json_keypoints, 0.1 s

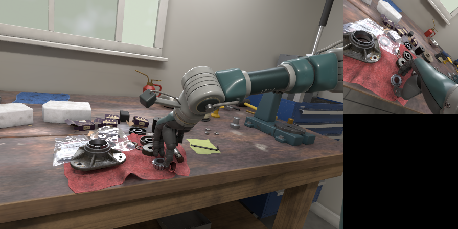R 547 -70 891, 1 0 -100, 100 -9 1, 40, tips 16 21 124, 24 75 125, 6 76 125, -10 41 65, -21 40 59. Camera 88 181 1147, 84 -47 -26, -45 -88 15
{"arm": {"points": [546.0, -69.6, 1011.2, 517.3, -67.0, 891.0, 576.7, -72.5, 891.5], "thumb": [15.5, 21.1, 124.0], "index": [23.6, 75.1, 125.4], "middle": [6.4, 76.4, 125.2], "ring": [-9.9, 40.6, 64.7], "little": [-21.5, 39.5, 58.7]}}

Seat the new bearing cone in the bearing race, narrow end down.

{"arm": {"points": [548.2, -71.8, 1023.7, 520.3, -63.0, 903.9, 575.4, -77.6, 903.6], "thumb": [14.5, 17.1, 124.0], "index": [23.6, 76.1, 125.4], "middle": [6.4, 77.4, 125.1], "ring": [-9.9, 40.6, 65.7], "little": [-21.5, 39.5, 59.7]}}
